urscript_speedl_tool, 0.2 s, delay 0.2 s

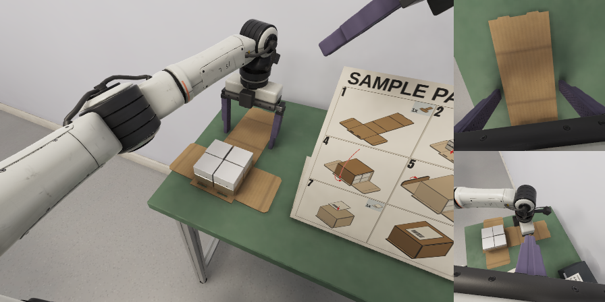R 169 134 370, -41 76 50, 77 0 63, 0. L 62 414 461, 0 100 0, 88 0 -48, 128. Base. Head 14 46. Camera 426, 0 72 69, 100 0 0

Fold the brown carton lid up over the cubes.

speedl(in_tool([0.000, 0.000, 0.000, 0.00, 0.00, 0.00]), a=5) # right
rq_move(255) # right
speedl(in_tool([0.000, 0.000, 0.000, 0.00, 0.00, 0.00]), a=5) # left
rq_move(48) # left
set_base([0.000, 0.000, 0.00])
set_head([0.00, 0.00])
